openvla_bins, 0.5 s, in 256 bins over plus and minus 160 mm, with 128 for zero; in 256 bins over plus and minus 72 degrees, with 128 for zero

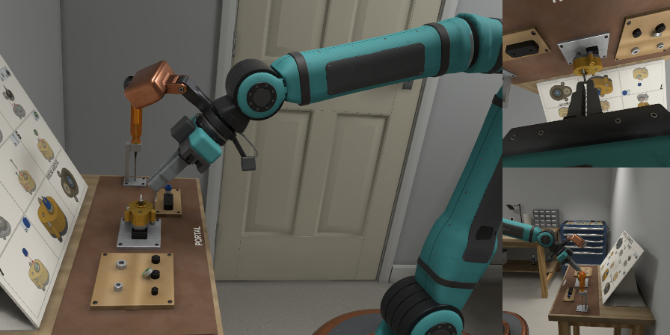R -157 24 815, -73 67 12, 20 39 -90, 4. Camera 433, 11 -92 -36

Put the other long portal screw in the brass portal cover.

128 133 123 128 127 127 1
